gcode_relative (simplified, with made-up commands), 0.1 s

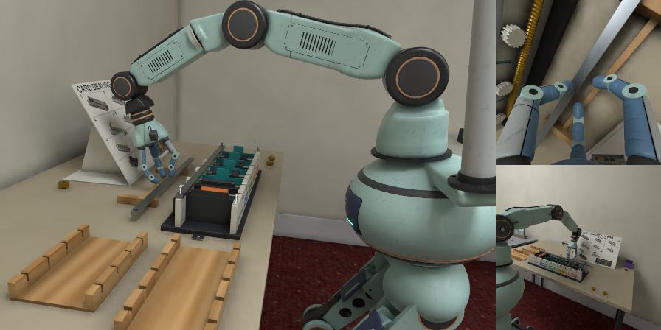R 546 -97 41, -38 0 -92, 92 0 -38, 38, tips 0 -17 146, 27 16 146, -28 16 147. Base. Camera 222 853 368, 10 -96 -28, -99 -12 7

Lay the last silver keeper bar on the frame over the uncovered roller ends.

G91 G1 X-0.7 Y0.7 Z1.3 A0.0 B-3.7 C-0.2 S39.0
